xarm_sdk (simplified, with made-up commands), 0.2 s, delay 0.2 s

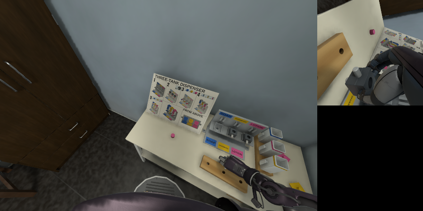R 287 -320 109, 51 -22 -83, 40 92 0, 30, tips 12 17 104, 21 60 105, 5 61 105, -8 35 48, -18 35 43. Base. Head 7 52. Camera 124 5 730, 61 7 -79, 12 -99 0
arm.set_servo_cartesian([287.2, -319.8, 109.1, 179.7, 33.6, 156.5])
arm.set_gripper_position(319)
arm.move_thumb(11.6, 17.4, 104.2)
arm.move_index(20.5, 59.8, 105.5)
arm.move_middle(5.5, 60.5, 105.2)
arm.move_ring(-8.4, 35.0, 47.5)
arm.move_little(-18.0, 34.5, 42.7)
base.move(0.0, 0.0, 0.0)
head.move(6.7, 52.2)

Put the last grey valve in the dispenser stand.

arm.set_servo_cartesian([383.7, -304.3, 145.3, 180.3, 38.2, 159.5])
arm.set_gripper_position(161)
arm.move_thumb(15.6, 44.4, 96.2)
arm.move_index(18.5, 44.8, 101.5)
arm.move_middle(4.9, 47.9, 101.0)
arm.move_ring(-8.5, 35.5, 47.0)
arm.move_little(-18.0, 35.5, 42.7)
